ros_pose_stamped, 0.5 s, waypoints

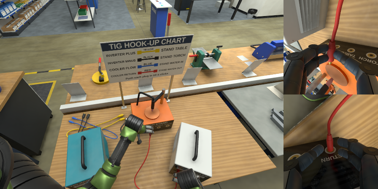R 284 -177 99, 22 23 -95, 13 96 27, 26, tips 0 -22 145, 12 21 146, -12 21 146. L 500 29 198, 33 -58 -74, 0 79 -62, 8, tips 0 14 145, 12 -12 145, -12 -10 146. Base. Camera 109 13 978, 66 11 -74, 17 -99 0
right_pose: {position: {x: 0.2844, y: -0.1766, z: 0.0986}, orientation: {x: 0.077, y: 0.984, z: 0.127, w: 0.103}}
right_gripper: {position: 0.0264}
right_thumb: {thumb_x: 0.0000, thumb_y: -0.0224, thumb_z: 0.1454}
right_index: {index_x: 0.0115, index_y: 0.0209, index_z: 0.1461}
right_middle: {middle_x: -0.0115, middle_y: 0.0212, middle_z: 0.1462}
left_pose: {position: {x: 0.4996, y: 0.0293, z: 0.1982}, orientation: {x: -0.053, y: 0.931, z: -0.323, w: 0.160}}
left_gripper: {position: 0.0079}
left_thumb: {thumb_x: 0.0000, thumb_y: 0.0137, thumb_z: 0.1447}
left_index: {index_x: 0.0115, index_y: -0.0122, index_z: 0.1452}
left_middle: {middle_x: -0.0115, middle_y: -0.0104, middle_z: 0.1458}
base: {forward: 0.0000, left: 0.0000, turn_left: 0.000}

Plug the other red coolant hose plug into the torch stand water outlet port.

right_pose: {position: {x: 0.2683, y: -0.1832, z: 0.1670}, orientation: {x: 0.046, y: 0.984, z: 0.156, w: 0.070}}
right_thumb: {thumb_x: 0.0000, thumb_y: -0.0223, thumb_z: 0.1455}
right_index: {index_x: 0.0115, index_y: 0.0211, index_z: 0.1461}
right_middle: {middle_x: -0.0115, middle_y: 0.0213, middle_z: 0.1461}
left_pose: {position: {x: 0.5465, y: -0.0544, z: 0.1144}, orientation: {x: -0.018, y: 0.929, z: -0.351, w: 0.120}}
left_gripper: {position: 0.0000}
left_thumb: {thumb_x: 0.0000, thumb_y: -0.0184, thumb_z: 0.1247}
left_index: {index_x: 0.0115, index_y: 0.0118, index_z: 0.1321}
left_middle: {middle_x: -0.0115, middle_y: 0.0146, middle_z: 0.1318}
base: {forward: 0.0001, left: -0.0001, turn_left: 0.000}
